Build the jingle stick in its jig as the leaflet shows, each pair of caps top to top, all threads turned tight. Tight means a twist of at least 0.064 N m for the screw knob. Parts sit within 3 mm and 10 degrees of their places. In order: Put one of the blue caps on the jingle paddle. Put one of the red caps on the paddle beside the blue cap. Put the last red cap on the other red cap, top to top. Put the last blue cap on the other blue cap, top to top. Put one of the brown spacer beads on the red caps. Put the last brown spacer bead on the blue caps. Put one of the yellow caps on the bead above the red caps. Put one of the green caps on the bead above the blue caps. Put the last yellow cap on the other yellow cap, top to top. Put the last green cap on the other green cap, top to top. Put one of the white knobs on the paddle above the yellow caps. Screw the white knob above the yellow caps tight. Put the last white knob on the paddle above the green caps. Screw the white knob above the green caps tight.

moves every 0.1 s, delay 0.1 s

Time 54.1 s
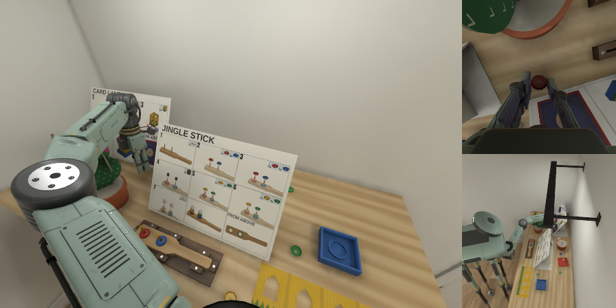C538 R409616382496599491422503562029e428558299

R500446500500504500500e513475506
R500446500500505500500e515477507
R501445500500506500500e517479510
R502445500500507500500e520480513
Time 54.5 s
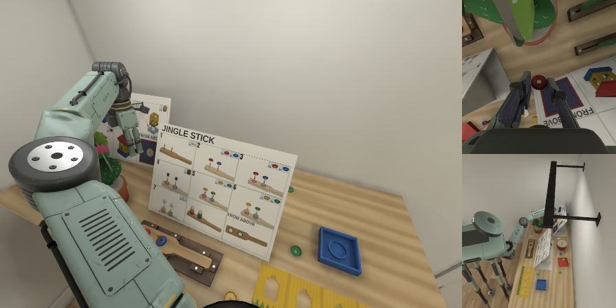C538 R409593382496600491425503567029e433549301

R502449500499507500500e525484515
R502453500499507500500e527486517
R505463498500507500500e521487511
R508477496500507501500e506489498
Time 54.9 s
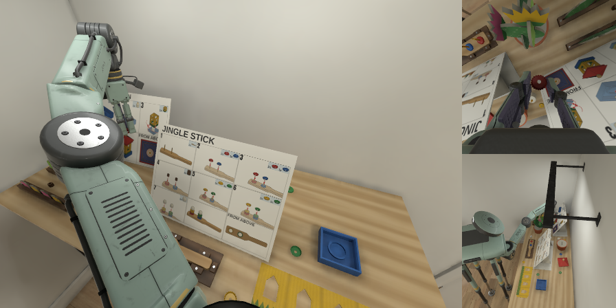C538 R411570382496600492434504575029e444540308

R510490491500507501500e489489482
R512504482500506500500
R513514473500506499500
R515522466500506499500
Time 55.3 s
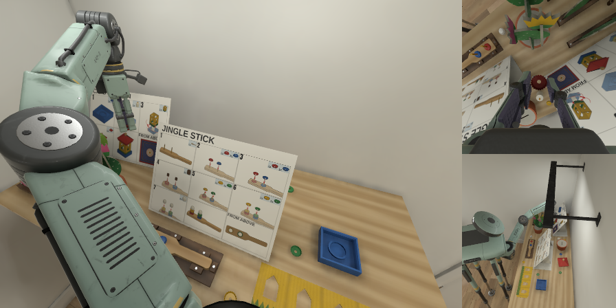C538 R415569376493599492440503580029e440536300

R518528460500506499500
R518531456499507499500e468508449
R518531456499507498500e472515454
R517531457499507498500e473524459
